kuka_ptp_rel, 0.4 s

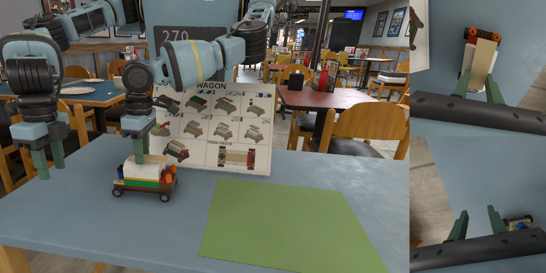R joints 84 29 -85 61 -104 76 -54, 583 -250 115, 1 -1 -100, -100 5 -1, 40. L joints 86 -5 -96 59 -105 76 -26, 481 -71 108, 0 -1 -100, 100 -6 0, 31. Torso joints 485. Base. Camera 1044 137 401, -92 -7 -37, -9 100 2

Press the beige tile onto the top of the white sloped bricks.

R: PTP_REL {A1 -0.11, A2 0.19, A3 -0.05, A4 0.44, A5 -0.07, A6 -0.03, A7 0.27}
L: PTP_REL {A1 0.34, A2 1.66, A3 -0.11, A4 3.37, A5 -0.17, A6 0.40, A7 1.68}
L: GRIP(12.8)
